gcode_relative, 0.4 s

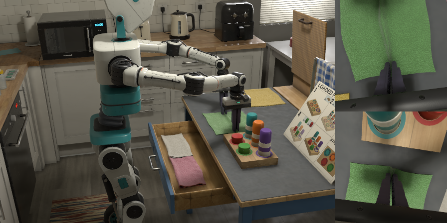R 583 -194 876, 1 0 -100, -100 -2 -1, 5. L 582 2 877, 0 -18 -98, -100 -2 0, 5. Base. Camera 3 -1851 1776, 13 90 -42, 99 -16 -3

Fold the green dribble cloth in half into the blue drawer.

T1 G91 G1 X0.1 Y0.9 Z14.3 A0.0 B0.0 C0.0 S6.2
T2 G91 G1 X-0.2 Y0.0 Z15.0 A0.0 B0.0 C0.0 S6.2
